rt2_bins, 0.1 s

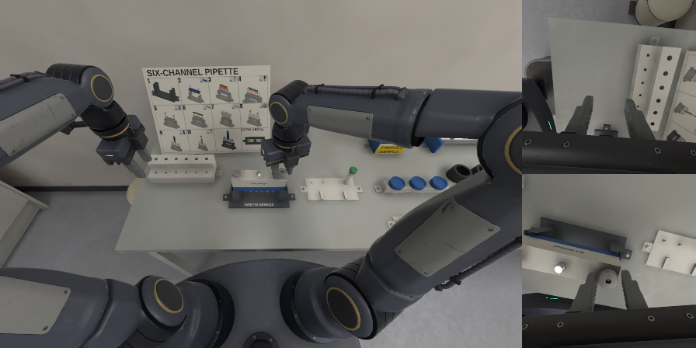R 371 -98 934, 0 0 -100, 23 -97 0, 33. L 396 265 977, 0 0 -100, 100 -9 0, 42. Base. Head -6 55. Camera 43 -7 1408, 56 -6 -82, -10 -100 0

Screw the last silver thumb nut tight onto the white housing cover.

0 128 128 128 129 128 128 212 128 128 128 128 128 128 156 128 128 128 128 128
